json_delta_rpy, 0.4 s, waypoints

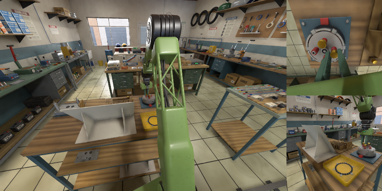R 791 -179 94, 0 0 -100, 1 100 0, 20. Base. Head -22 32. Camera 23 161 623, 78 -31 -54, -37 -93 0

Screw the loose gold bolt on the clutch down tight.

{"arm": {"position": {"x": 0.0, "y": 0.1, "z": 2.0}, "rotation": {"roll": 0.0, "pitch": 0.0, "yaw": 2.2}, "grip": 0.33}, "base": {"forward": -0.1, "left": -0.4, "turn_left": 0.0}, "head": {"pan": 0.2, "tilt": 0.0}}
